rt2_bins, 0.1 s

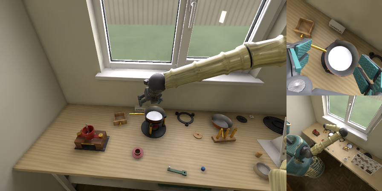R 735 -161 290, 53 3 -85, 5 -100 0, 100. Base. Camera 135 -14 782, 80 -15 -59, -18 -98 0

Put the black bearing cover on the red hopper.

0 128 127 127 128 128 128 28 138 128 118
